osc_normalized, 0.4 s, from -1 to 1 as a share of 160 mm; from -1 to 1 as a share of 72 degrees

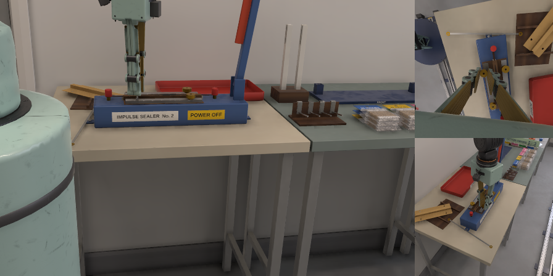R 610 -255 113, 1 0 -100, 95 -30 1, 23. Base. Camera -530 -194 408, 91 -20 -36, -20 -98 4

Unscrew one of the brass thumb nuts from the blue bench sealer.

[-0.416, 0.115, -0.124, 0.002, 0.002, -0.486, 0.86, 0.000, 0.000, 0.000]
